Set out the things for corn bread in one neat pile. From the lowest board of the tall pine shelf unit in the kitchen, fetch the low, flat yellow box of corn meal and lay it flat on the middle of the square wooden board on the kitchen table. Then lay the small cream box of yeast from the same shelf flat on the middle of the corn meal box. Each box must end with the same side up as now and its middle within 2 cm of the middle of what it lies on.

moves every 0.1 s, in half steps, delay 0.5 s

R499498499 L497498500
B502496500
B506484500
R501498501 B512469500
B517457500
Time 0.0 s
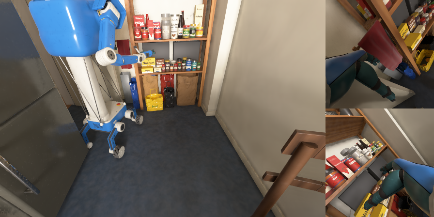C534 R462569595481505598598496519096t515488623i521606624m504606625e410550473 L371567622500600500475500403096t515512623i521394624m504394625e316574561

B519450499
L513498499 B520448499
B519453500
B515464500
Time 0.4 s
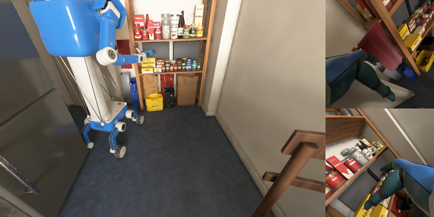C534 R467568596481506598598495519096t515488623i521606624m504606625e417549474 L375567623501600500475500403096t515512623i521394624m504394625e323574562

B509479500
B503490501
B498491505
B495482511
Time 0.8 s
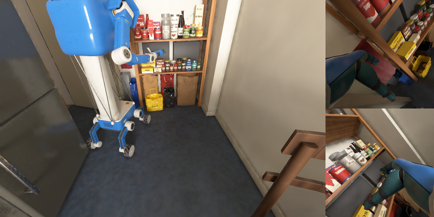C534 R492569598481505598598496519096t515488623i521606624m504606625e439550476 L401567626499600500475500403096t515512623i521394624m504394625e345574565

B494469518
B492457524
B490447529
B489441533
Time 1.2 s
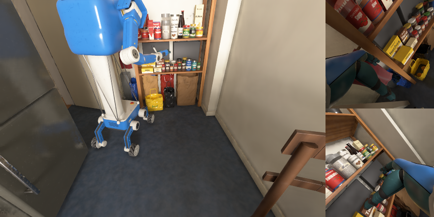C534 R497569599481506598598496520096t515488623i521606624m504606625e446550477 L406567626500600500475500403096t515512623i521394624m504394625e351574564

B489438536
B489434539
B489434539
B488435538
